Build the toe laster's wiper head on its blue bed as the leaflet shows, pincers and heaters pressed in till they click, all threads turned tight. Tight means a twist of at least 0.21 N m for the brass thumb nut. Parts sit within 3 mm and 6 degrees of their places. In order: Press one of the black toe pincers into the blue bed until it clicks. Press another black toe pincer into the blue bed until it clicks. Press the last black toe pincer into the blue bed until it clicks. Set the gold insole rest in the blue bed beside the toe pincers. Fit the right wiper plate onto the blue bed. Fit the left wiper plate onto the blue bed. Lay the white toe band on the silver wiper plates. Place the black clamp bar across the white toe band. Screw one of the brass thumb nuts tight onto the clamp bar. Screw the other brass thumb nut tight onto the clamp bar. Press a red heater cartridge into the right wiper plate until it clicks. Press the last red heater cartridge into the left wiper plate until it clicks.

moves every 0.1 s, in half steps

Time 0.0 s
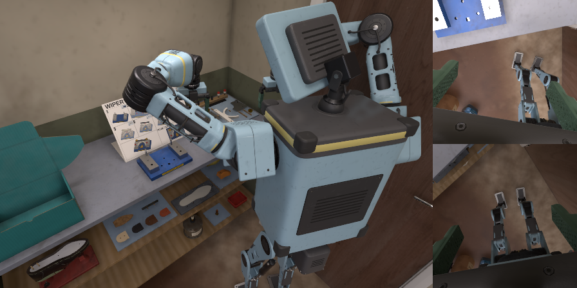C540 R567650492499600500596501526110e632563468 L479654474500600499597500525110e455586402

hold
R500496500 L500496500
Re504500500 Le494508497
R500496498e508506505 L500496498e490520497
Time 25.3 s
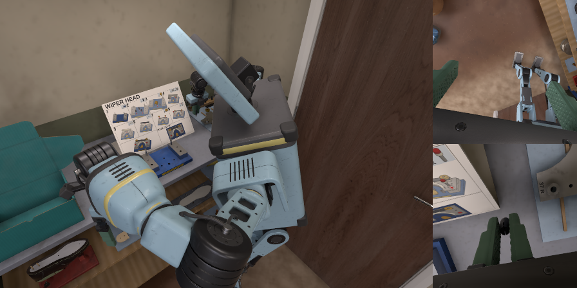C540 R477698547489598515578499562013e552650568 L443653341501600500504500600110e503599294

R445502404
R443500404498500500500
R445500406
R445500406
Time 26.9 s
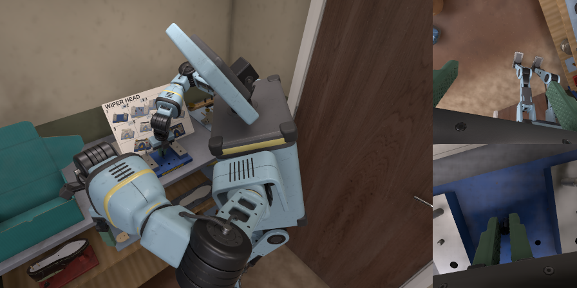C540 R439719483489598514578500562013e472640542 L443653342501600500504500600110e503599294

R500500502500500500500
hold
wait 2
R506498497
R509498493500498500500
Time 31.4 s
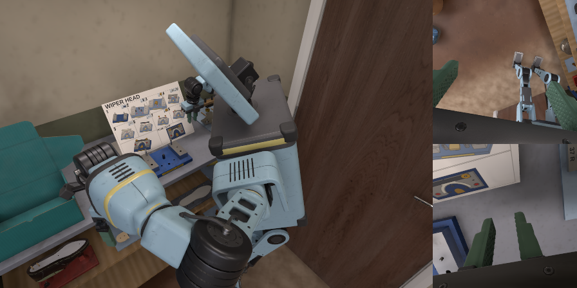C540 R474702535493599508578500563026e541646570 L443653341501600500504500600110e503599294

R556500588498500498500e611538479
R556500588498500498500e599532472
R555500590498500498500e583522470
R551500591498500496500e569516473
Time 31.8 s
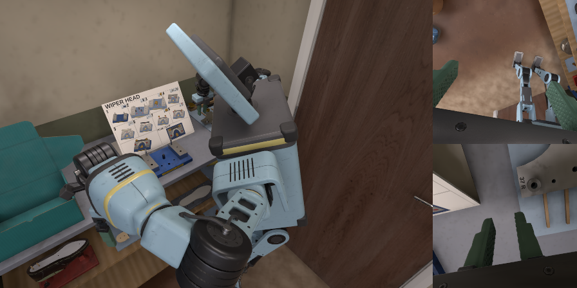C540 R487701554494600506578501563026e563653564 L443653341501600500504500600110e503599294

R547500595498500498500e557512473
R541502596498500498500e538510482 Le500502502
R533498598498500498500e523504488
R520496600498500498500e502496500
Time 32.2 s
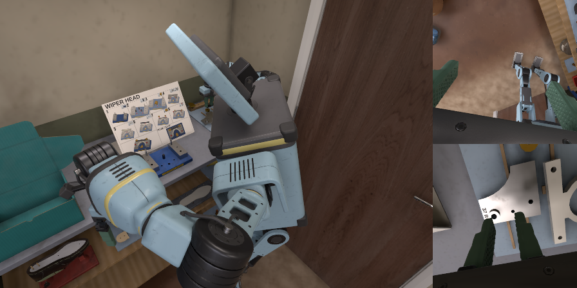C540 R495702575496600503578501563026e572655560 L443652341501600500504500600110e504599294

R512502604498500496500e485496509
R498500604e468490517
R486500603500500498500e453484524
R474500602500500498500e435482530
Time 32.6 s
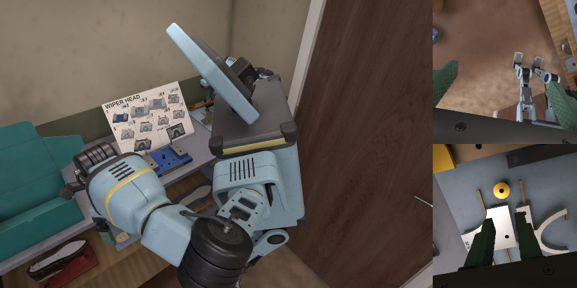C540 R495702598498600501578501563026e566653563 L443653341501600500504500600110e504598294

R466504599500500498500e427480529
R463516595500500498500e419476528
R467532587500500498500e419478522
R478550560e439486512
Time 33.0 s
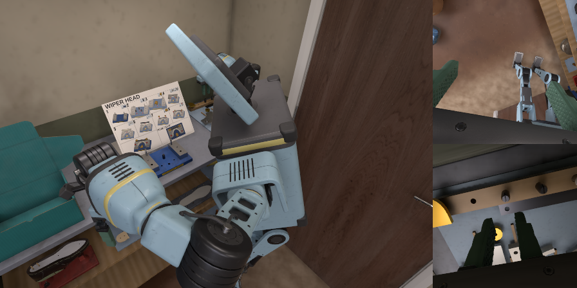C540 R488707617500600500578501563026e550649568 L443653341501600500504500600110e504599294

R487556529e463496504
R493536509
hold
R498502500
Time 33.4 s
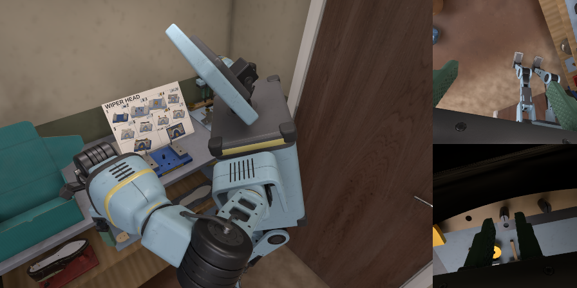C540 R487714619499600500578500563026e545648569 L443653341501600500504500600110e504599294

hold
R500502500
R500516500
R500532500500502500500
R498538500
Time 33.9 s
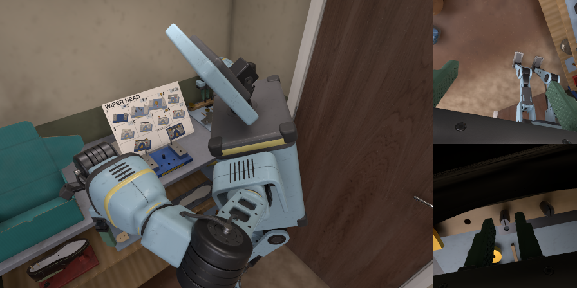C540 R487717619499600501578500563026e545648569 L443653341501600500504500600110e504599294

R498536500
R500522500
hold
hold
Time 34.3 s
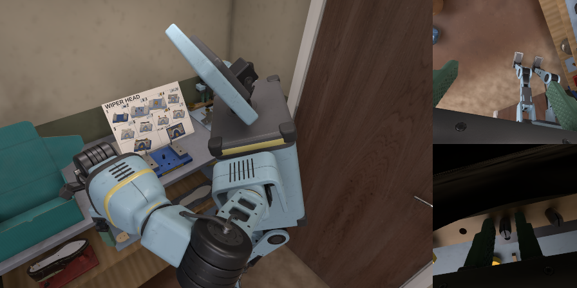C540 R487722619499600501578500563026e543648570 L443653341501600500504500600110e504599294

R500498500500500500474
hold
hold
hold
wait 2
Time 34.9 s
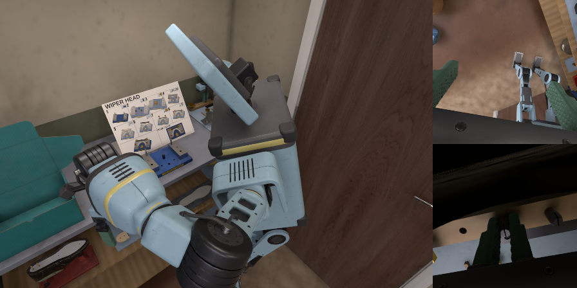C540 R487722619499600501578500563013e543648570 L443653341501600500504500600110e504599294

R500486500
R500468500
R500444498
R499426492
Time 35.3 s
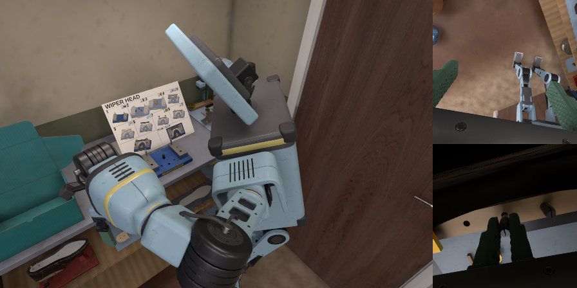C540 R487715619499600501578500563013e545648569 L443653341501600500504500600110e504599294

R501414474e529504495
R505416452e537510494
R507436428e545516488
R509464406e548516487
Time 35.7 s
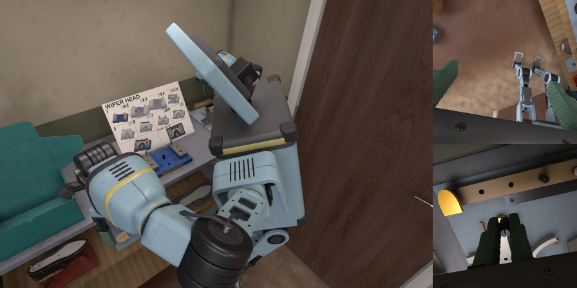C540 R488698609499600501578500563013e553650568 L443653341501600500504500600110e504598294

R510486395e546516486
R507496392e540514486
R497502391e529512489
R491504389e515508493
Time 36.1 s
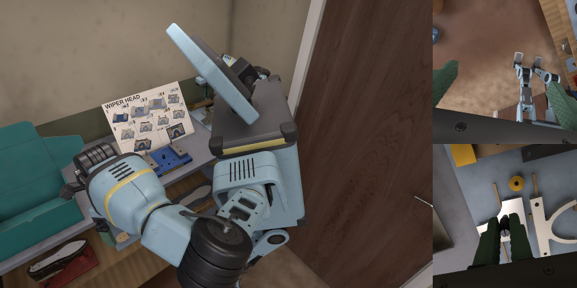C540 R489696587500600502578499562013e562653565 L443653341501600500504500600110e503599294

R483500390e504502498
R479502391e494496503
R470502393e477494510
R464502394e462492514
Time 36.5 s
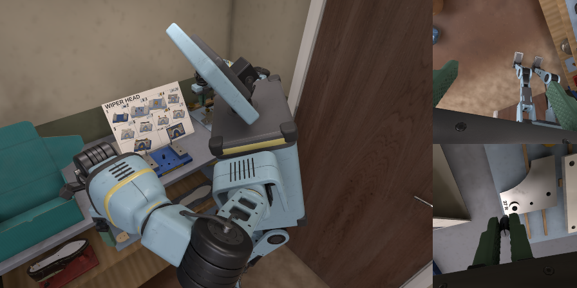C540 R484696564499600502578499562013e561652565 L443653341501600500504500600110e504598294

R460502398e448486517
R458502399
R456502399
R454502399
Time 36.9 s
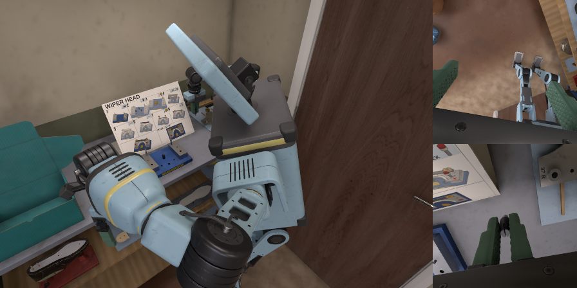C540 R475696542500600502578499562013e547648569 L443653341501600500504500600110e504599294

R454502401
R454500401
R454500401
R454500401e389464487
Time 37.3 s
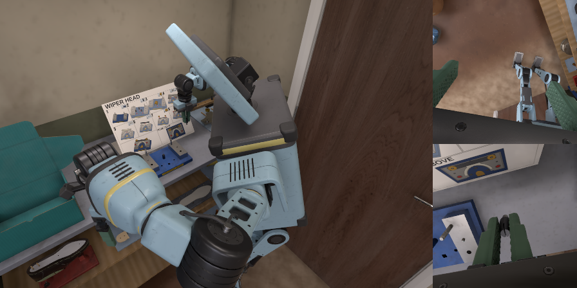C540 R465696521500600501578499563013e524641570 L443653341501600500504500600110e504599294

R453500403e384462472
R451500405e387464465
R453502403e388470453
R453500403e393474445
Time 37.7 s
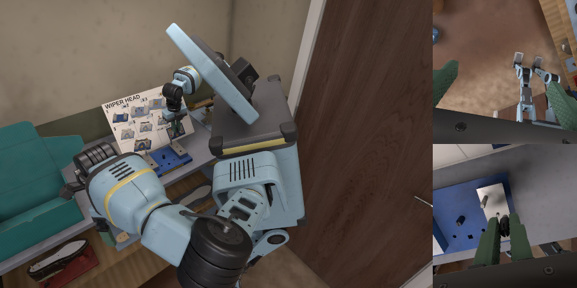C540 R455696500500600501578499563013e498633562 L443653341501600500504500600110e504598295

R453500403e400476438
R455502403
R453508405
R458526411
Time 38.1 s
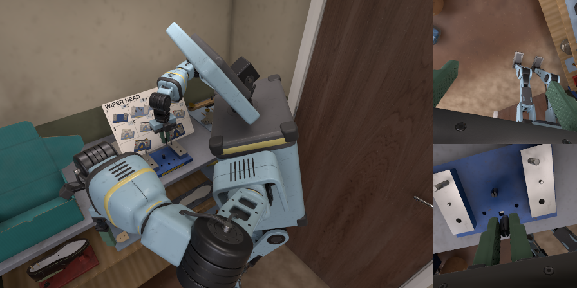C540 R445697479500600501578499563013e477630546 L443653341501600500504500600110e504598295

R468554435
R482582462e462534462
R493586485
R498572498
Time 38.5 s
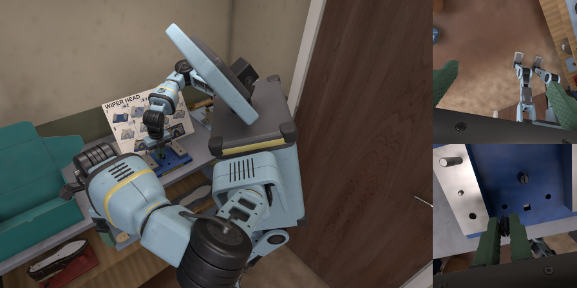C540 R440712469500600501578499563013e467636537 L443653341501600500504500600110e503599294

R500540502
hold
R500500502
hold
hold
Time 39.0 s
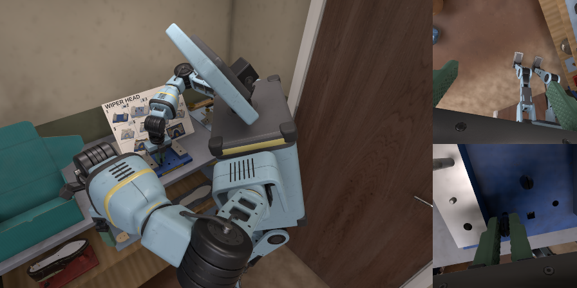C540 R440717469500600501578500563013e467639536 L443653341501600500504500600110e504599294

hold
R500506498500498502500
R502514498
R502520498
R500522500
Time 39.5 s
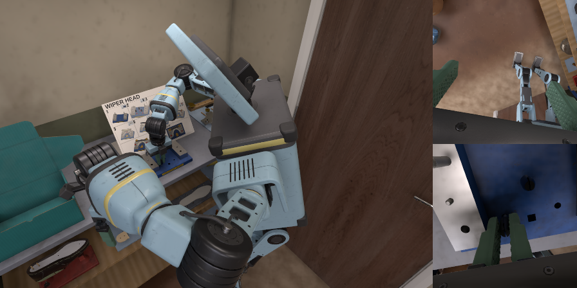C540 R440720469499600501578501563013e467641536 L443653341501600500504500600110e504599294

R500522500
R500518500
R500514500
R502518500
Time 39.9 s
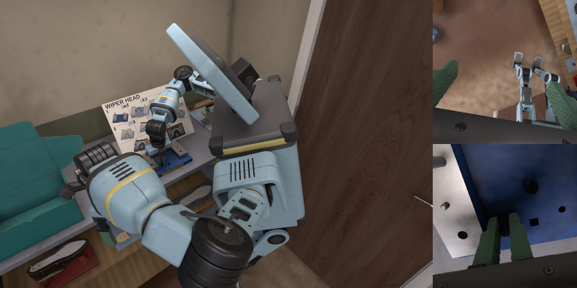C540 R440722469498600501577501563013e466642536 L443653341501600500504500600110e504599294

R502516500
R502508500
R502500500
R502494500
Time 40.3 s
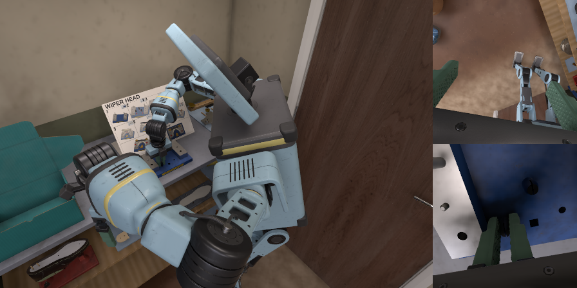C540 R440722469499600501578501563013e466642536 L443653341501600500504500600110e503599294

R500492500
hold
hold
hold
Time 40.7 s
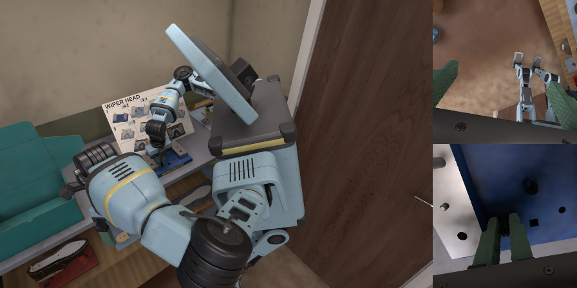C540 R440722469499600500578501563013e466643536 L443653341501600500504500600110e504599294

R500494500e500490498
R500498500500500500510
R500498500500500500507
R502500500
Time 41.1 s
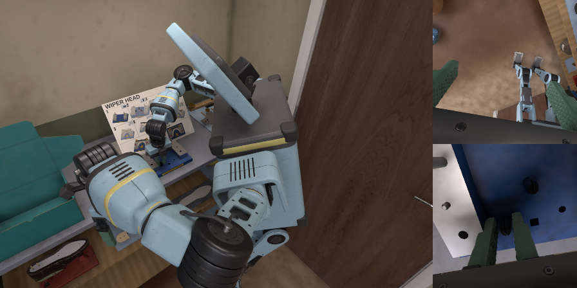C540 R440722469498600500577501563020e466641536 L443653341501600500504500600110e504598294

R502502500
hold
hold
R500470500
R502438504500500500505
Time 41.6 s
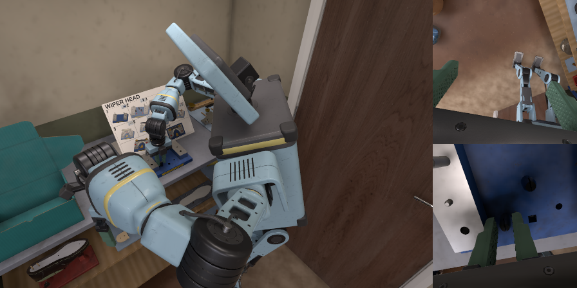C540 R440718469499600500577501563020e467641536 L443653341501600500504500600110e504598294

R510418519
R524418539500500498500e538456542
R538438562e558466560
R550464581e577488574
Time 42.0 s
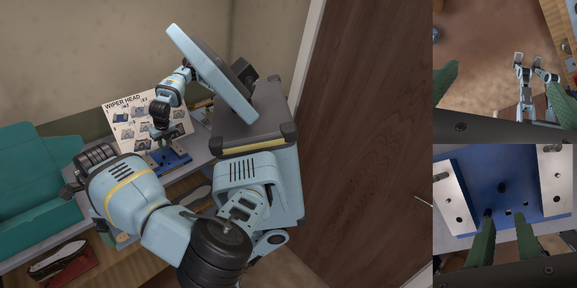C540 R446703479499600500577501563025e475632545 L443653341501600500504500600110e504599294

R555486592e591504577
R557498592e597512572
R557498592
R557500592
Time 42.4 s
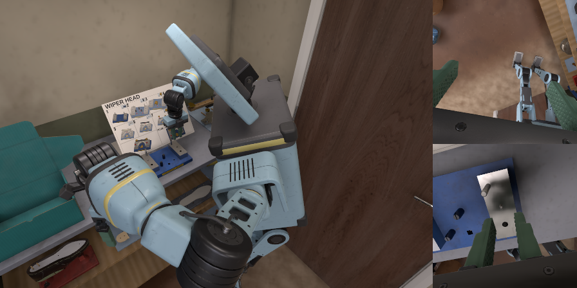C540 R459702499499600500577501563025e497635561 L443653341501600500504500600110e504599294

R557500594
R557500594
R555500594
R553500594
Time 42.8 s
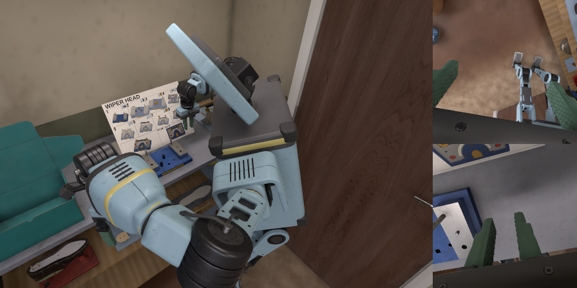C540 R469702517499600500577501563025e525642570 L443653341501600500504500600110e504599294

R551500595
R547500597
R542500601e602532484
R540500602e588536481
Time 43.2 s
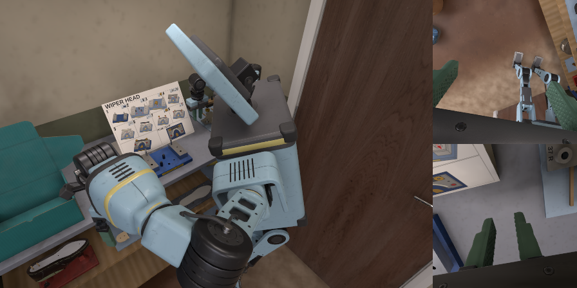C540 R481702541499600500577501563025e551649568 L443653341501600500504500600110e504599294

R536500602
R530500603
R528502605e542510484
R524500607e525510488
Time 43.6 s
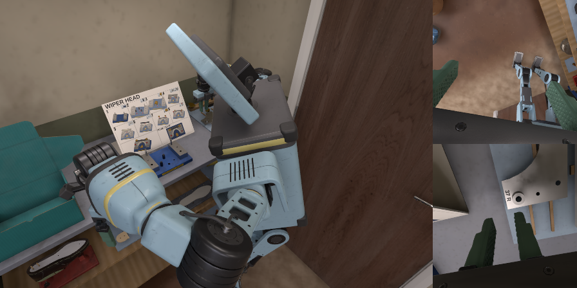C540 R487702560499600500577501563025e564653564 L443653341501600500504500600110e504599294

R519498608e515504493
R515498608e500498500
R513502608e494496503
R511498610e485496507
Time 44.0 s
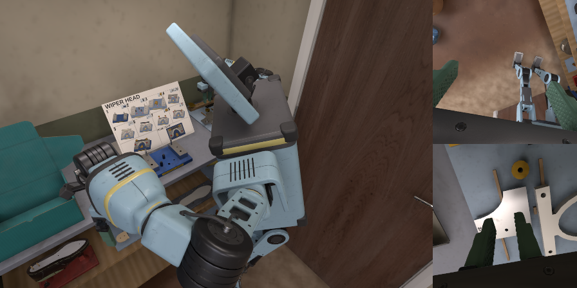C540 R492702587499600500578501563025e566653563 L443653341501600500504500600110e504598294

R513500608e477494510
R513500608e473490511
R513498608e464488515
R511500608e454484518
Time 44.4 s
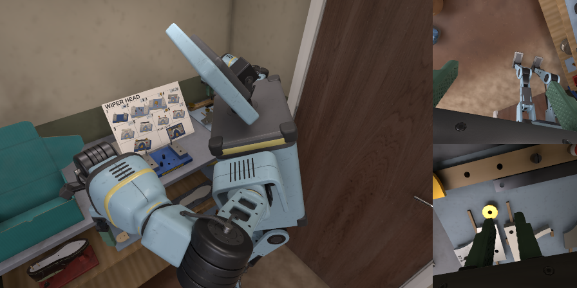C540 R496702607499600500577501563025e560652565 L443653341501600500504500600110e504599294

R510516605e446484519
R511536596502500498500e442484516
R505552567e451490509
R501558534e467498507 Le500504498
